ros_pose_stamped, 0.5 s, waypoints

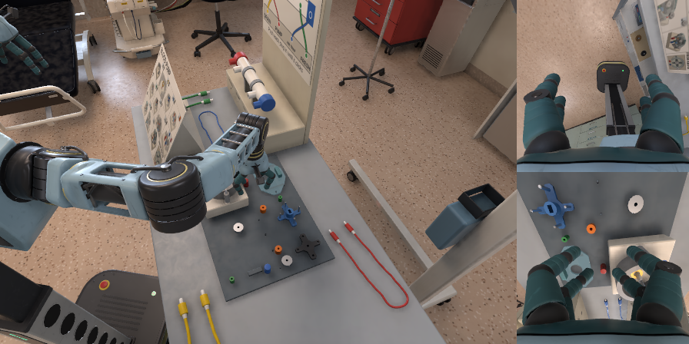R 299 -570 126, 0 1 -100, -43 90 1, 61, tips 19 -37 131, 19 40 131, -19 22 131, -19 -22 131. L 446 138 356, 0 0 -100, 0 -100 0, 112, tips 19 66 131, 19 -66 131, -19 -66 131, -19 66 131. Base. Camera -233 -677 848, 62 10 -78, 16 -99 0
right_pose: {position: {x: 0.2988, y: -0.5700, z: 0.1263}, orientation: {x: -0.219, y: 0.976, z: 0.007, w: 0.002}}
right_gripper: {position: 0.0611}
right_thumb: {thumb_x: 0.0186, thumb_y: -0.0375, thumb_z: 0.1308}
right_index: {index_x: 0.0186, index_y: 0.0398, index_z: 0.1308}
right_middle: {middle_x: -0.0186, middle_y: 0.0217, middle_z: 0.1309}
right_ring: {ring_x: -0.0186, ring_y: -0.0222, ring_z: 0.1310}
left_pose: {position: {x: 0.4459, y: 0.1377, z: 0.3563}, orientation: {x: -1.000, y: 0.000, z: 0.000, w: 0.000}}
left_gripper: {position: 0.1117}
left_thumb: {thumb_x: 0.0186, thumb_y: 0.0661, thumb_z: 0.1310}
left_index: {index_x: 0.0186, index_y: -0.0661, index_z: 0.1310}
left_middle: {middle_x: -0.0186, middle_y: -0.0661, middle_z: 0.1310}
left_ring: {ring_x: -0.0186, ring_y: 0.0661, ring_z: 0.1310}
base: {forward: 0.0000, left: 0.0000, turn_left: 0.000}

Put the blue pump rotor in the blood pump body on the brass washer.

right_pose: {position: {x: 0.2820, y: -0.6754, z: 0.0829}, orientation: {x: -0.260, y: 0.966, z: 0.001, w: 0.001}}
right_gripper: {position: 0.0309}
right_thumb: {thumb_x: 0.0186, thumb_y: -0.0224, thumb_z: 0.1309}
right_index: {index_x: 0.0186, index_y: 0.0244, index_z: 0.1309}
right_middle: {middle_x: -0.0186, middle_y: 0.0218, middle_z: 0.1309}
right_ring: {ring_x: -0.0186, ring_y: -0.0223, ring_z: 0.1309}
left_pose: {position: {x: 0.4458, y: 0.1379, z: 0.3563}, orientation: {x: -1.000, y: 0.000, z: 0.000, w: 0.000}}
